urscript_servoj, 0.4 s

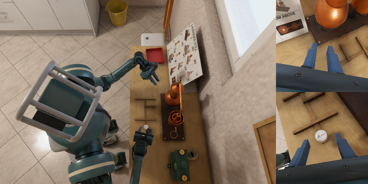R joints 14 44 -56 125 -148 47 5, 340 -47 52, 36 61 -71, 86 -52 0, 57. L joints 16 13 8 108 -133 98 -44, 494 216 150, 41 -53 -74, -79 -61 0, 23. Torso joints 453. Base. Camera 225 -287 1233, 11 39 -91, 96 -29 -1
servoj([0.2394, 0.7746, -0.9827, 2.1759, -2.5877, 0.8271, 0.0848]) # right
rq_move(122) # right
servoj([0.2873, 0.2264, 0.1463, 1.8823, -2.3220, 1.7038, -0.7606]) # left
rq_move(203) # left
set_torso([0.453])
set_base([0.000, 0.000, 0.0000])

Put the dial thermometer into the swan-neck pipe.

servoj([0.2478, 0.7000, -1.0050, 2.0939, -2.6147, 0.8156, 0.0674]) # right
